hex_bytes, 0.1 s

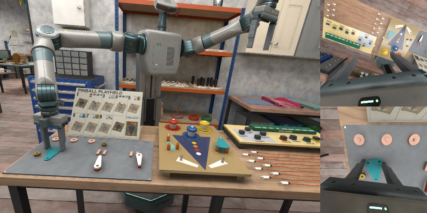R -458 439 648, 0 100 1, 99 0 -14, 68. L 481 -82 838, 0 100 0, -87 0 -49, 128. Base. Camera 452, 2 30 95, 100 -7 0

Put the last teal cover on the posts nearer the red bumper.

8037FA8038008037F297A800800800800800800000800800800
